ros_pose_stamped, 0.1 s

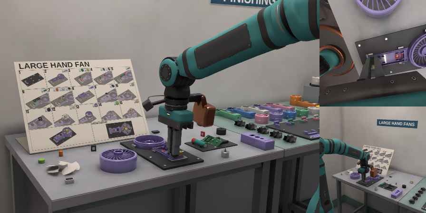R 446 227 39, 0 2 -100, 92 39 0, 11. Camera -556 429 373, 97 -15 -20, -15 -99 2
pose: {position: {x: 0.4456, y: 0.2271, z: 0.0392}, orientation: {x: -0.552, y: -0.834, z: -0.007, w: 0.007}}
gripper: {position: 0.0107}

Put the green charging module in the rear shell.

pose: {position: {x: 0.4451, y: 0.2273, z: 0.0356}, orientation: {x: -0.552, y: -0.834, z: -0.007, w: 0.008}}
gripper: {position: 0.0002}
